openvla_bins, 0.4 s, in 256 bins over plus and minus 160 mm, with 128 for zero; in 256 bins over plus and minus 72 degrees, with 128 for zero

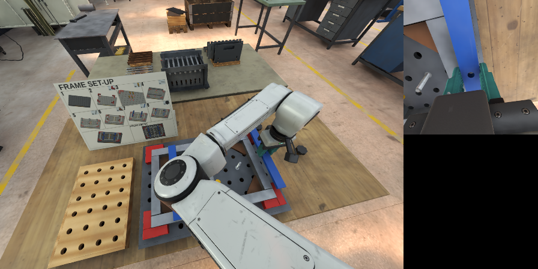R 246 68 525, 0 57 82, 98 -15 10, 30. Base. Head -12 55. Camera 542, 0 -57 -82

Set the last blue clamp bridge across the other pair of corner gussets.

64 138 99 128 127 127 49 128 128 128 128 128
